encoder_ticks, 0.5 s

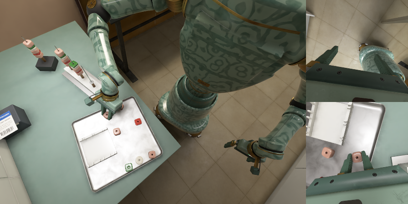R joints 66 61 -76 113 66 -78 -97, 525 -299 775, 43 -2 -90, -4 -100 0, 28. L joints -9 34 -4 124 71 -120 62, 305 323 674, 0 0 -100, 0 -100 0, 110. Torso joints 247. Base. Camera 606 -28 1413, -37 -19 -91, -54 84 5
2793,2740,1178,3330,2802,1164,946,28,1951,2431,2006,3463,2857,680,2756,110,247,0,0,2048

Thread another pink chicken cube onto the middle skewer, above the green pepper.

2846,2783,1203,3395,2895,1093,959,22,1951,2431,2006,3464,2857,680,2756,110,247,0,0,2048
